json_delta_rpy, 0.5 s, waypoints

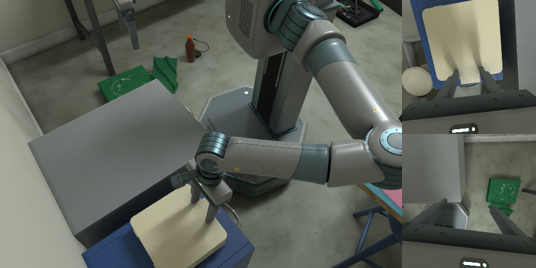R 469 -201 190, 0 0 -100, 4 -100 0, 128. L 485 478 73, 13 3 -99, 19 -98 0, 59. Base. Camera 618 797 893, -23 -55 -81, -91 41 -2

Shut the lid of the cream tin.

{"right": {"position": {"x": 0.5, "y": 0.7, "z": 0.1}}, "left": {"position": {"x": -35.8, "y": -6.1, "z": 73.3}, "rotation": {"roll": 0.2, "pitch": -1.5, "yaw": 0.0}, "grip": 0.82}, "base": {"forward": 0.1, "left": 0.0, "turn_left": 0.0}}
